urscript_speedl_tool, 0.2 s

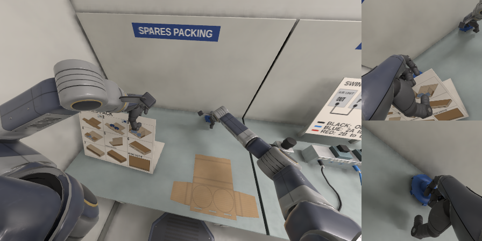R 210 643 548, 0 100 0, 18 0 98, 29, tips 16 17 107, 16 77 108, 6 44 74, -10 40 66, -22 39 60. L -136 325 291, 0 100 0, -16 0 -99, 29, tips 16 -17 107, 16 -77 108, 6 -44 75, -10 -40 66, -22 -39 60. Base. Camera 658, 0 75 67, 100 0 0

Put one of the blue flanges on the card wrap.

speedl(in_tool([0.000, -0.031, -0.014, 0.00, 0.00, 0.00]), a=5) # right
rq_move(180) # right
set_thumb([0.000, 0.000, 0.000]) # right
set_index([0.000, 0.000, 0.000]) # right
set_middle([0.000, 0.000, 0.000]) # right
set_ring([0.000, 0.000, 0.000]) # right
set_little([0.000, 0.000, 0.000]) # right
speedl(in_tool([0.000, 0.000, 0.000, 0.00, 0.00, 0.00]), a=5) # left
rq_move(178) # left
set_thumb([0.000, 0.000, 0.000]) # left
set_index([0.000, 0.000, 0.000]) # left
set_middle([0.000, 0.000, 0.000]) # left
set_ring([0.000, 0.000, 0.000]) # left
set_little([0.000, 0.000, 0.000]) # left
set_base([0.000, 0.000, 0.00])
